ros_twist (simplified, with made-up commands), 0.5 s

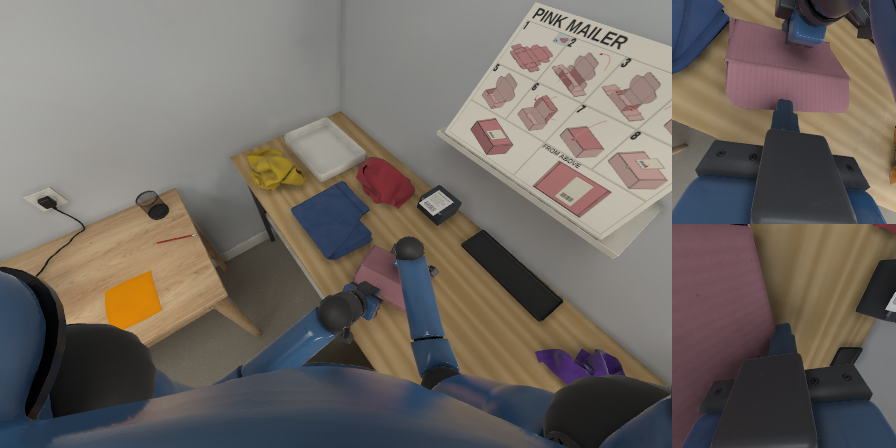R 528 -192 70, 39 -17 -91, 83 -37 42, 0. L 361 -81 152, 50 -46 -74, -52 -84 17, 0. Base. Camera 98 8 888, 55 5 -83, 9 -100 0

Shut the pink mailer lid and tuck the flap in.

right_twist: {linear: {x: -0.001, y: 0.001, z: 0.000}, angular: {x: -0.03, y: -0.09, z: 0.00}}
right_gripper: {position: 0.000}
left_twist: {linear: {x: 0.039, y: -0.019, z: -0.066}, angular: {x: -0.04, y: -0.16, z: 0.03}}
left_gripper: {position: 0.000}
cmd_vel: {linear: {x: 0.000, y: 0.000}, angular: {z: 0.000}}
